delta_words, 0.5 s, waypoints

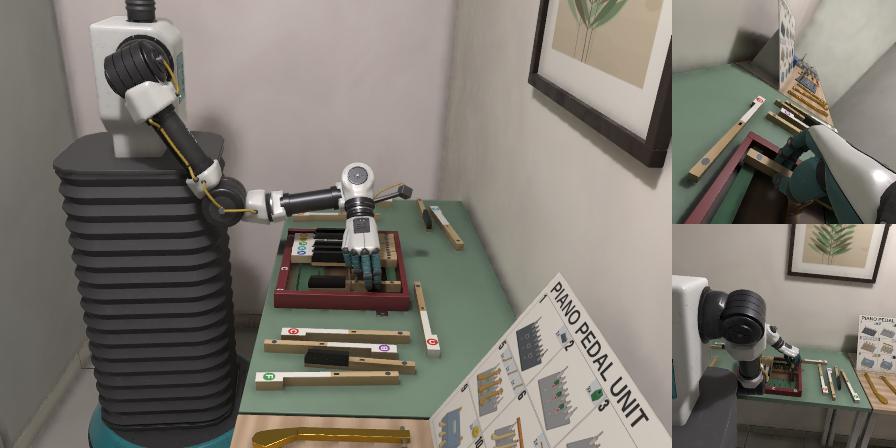R 88 621 1064, 11 98 -17, -5 -17 -98, 8, tips 15 36 124, 24 59 125, 6 59 125, -10 43 56, -22 42 51. Base. Camera 665, 1 42 91, 100 -2 0

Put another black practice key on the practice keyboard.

R up 1 open 4t500497500i500503500m500503500r500500500l500500500 B500500500
